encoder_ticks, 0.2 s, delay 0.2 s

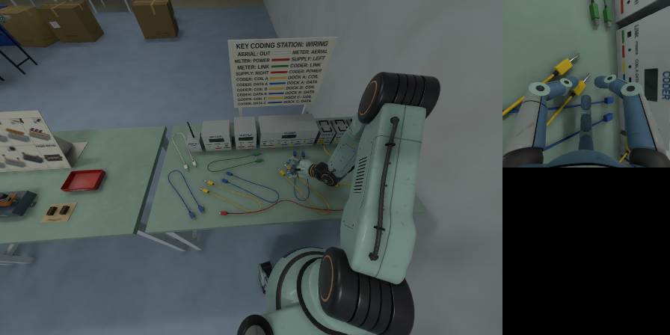R joints 29 51 124 123 50 -118, 479 -100 43, 67 34 -66, 69 -62 38, 30, tips 0 -23 147, 20 12 147, -20 11 147. Torso joints 307. Base. Head -11 56. Camera 40 196 767, 54 -11 -83, -19 -98 0
2372,2627,3455,3451,2620,707,30,0,-23,147,20,12,147,-20,11,147,307,0,0,2048,1920,2689

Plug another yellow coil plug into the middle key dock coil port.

2373,2633,3445,3440,2616,716,29,0,-23,147,20,12,147,-20,11,147,307,0,0,2048,1920,2689
